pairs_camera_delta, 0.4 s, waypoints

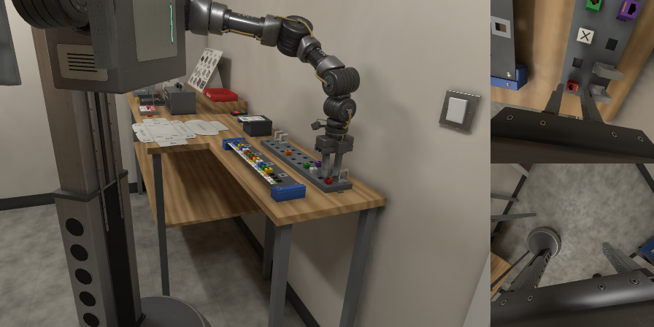R -161 -90 297, -3 93 37, -24 35 -91, 110. L 273 27 1085, -4 93 37, 93 -10 36, 32. Base. Camera 479, 3 -93 -37

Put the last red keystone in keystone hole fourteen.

R: position x=+0 y=+0 z=+0 | L: position x=-2 y=+19 z=+8 rotation rx=+0.0 ry=+0.0 rz=-0.1 | base forward=+0 left=+0 turn_left=+0.0
